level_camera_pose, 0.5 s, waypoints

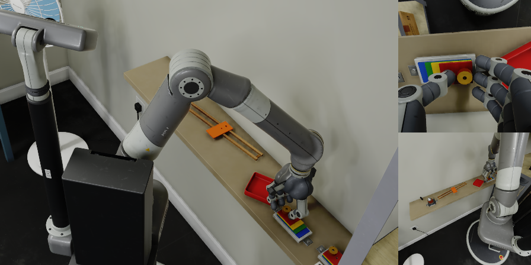R 374 1332 983, 0 100 0, -49 0 87, 30, tips 0 -28 176, 30 25 178, 0 26 178, -30 25 178. Base. Camera 2268, 6 72 69, 100 -8 0
R594833496500600500451500587030t500500500i500500500m500500500r500500500 B500500500

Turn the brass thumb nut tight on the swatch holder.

R594833496500600500422500563008t500506499i500495500m500495500r500495500
